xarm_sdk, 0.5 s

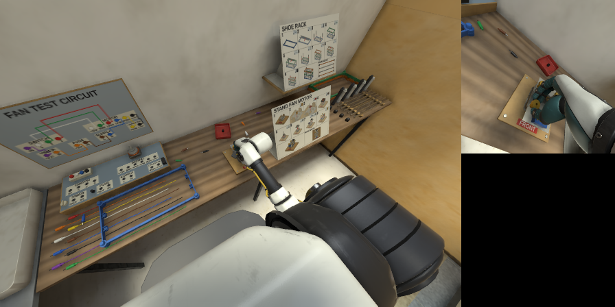R 423 -300 897, -1 0 -100, 100 0 -1, 18, tips 13 31 124, 24 64 125, 6 63 125, -10 40 58, -22 41 52. Base. Head -29 55. Camera 53 -37 1553, 50 -28 -82, -49 -87 0
arm.set_servo_cartesian([422.7, -300.4, 896.6, -179.3, 0.1, 89.9])
arm.set_gripper_position(160)
arm.move_thumb(13.4, 30.5, 124.4)
arm.move_index(23.6, 63.9, 125.1)
arm.move_middle(6.0, 63.1, 124.7)
arm.move_ring(-9.9, 40.5, 57.7)
arm.move_little(-21.5, 41.2, 51.8)
base.move(0.0, 0.0, 0.0)
head.move(-29.1, 54.9)

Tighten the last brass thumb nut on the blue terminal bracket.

arm.set_servo_cartesian([422.5, -302.3, 897.9, -179.7, 0.1, 148.8])
arm.set_gripper_position(184)
arm.move_thumb(13.9, 28.6, 124.3)
arm.move_index(23.6, 64.9, 125.1)
arm.move_middle(6.1, 64.7, 124.7)
arm.move_ring(-10.3, 40.4, 58.0)
arm.move_little(-21.5, 41.1, 52.8)
base.move(0.0, 0.1, 0.0)
